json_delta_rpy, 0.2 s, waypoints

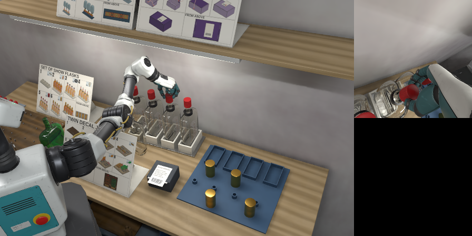R 502 -653 308, 0 0 -100, -25 -97 0, 28, tips 14 25 124, 24 68 125, 6 68 125, -10 42 56, -22 42 51. Base. Camera -814 -246 1328, 72 -24 -65, -38 -92 -8

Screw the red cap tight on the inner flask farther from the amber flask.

{"arm": {"position": {"x": 1.0, "y": -0.3, "z": 2.5}, "grip": 0.33, "thumb": {"thumb_x": 0.0, "thumb_y": -2.5, "thumb_z": 0.0}, "index": {"index_x": 0.0, "index_y": 3.1, "index_z": 0.0}, "middle": {"middle_x": 0.0, "middle_y": 3.1, "middle_z": 0.1}, "ring": {"ring_x": -0.2, "ring_y": 0.2, "ring_z": -0.1}, "little": {"little_x": 0.4, "little_y": 0.0, "little_z": -0.1}}, "base": {"forward": 0.0, "left": -0.1, "turn_left": 0.0}}
